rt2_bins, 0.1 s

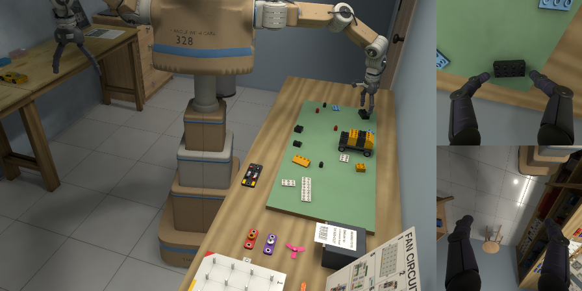R 404 -369 404, 0 0 -100, 0 100 0, 126, tips 0 -74 146, 0 74 147. L -81 745 62, -1 4 -100, -99 -11 0, 71, tips 0 44 146, 0 -43 146. Base. Camera 1495 220 892, -82 -9 -57, -11 99 0

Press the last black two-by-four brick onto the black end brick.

0 128 128 128 128 128 128 0 128 128 128 128 128 128 128 128 123 128 128 128 110 128 128 128 128 128 128 128 128 128
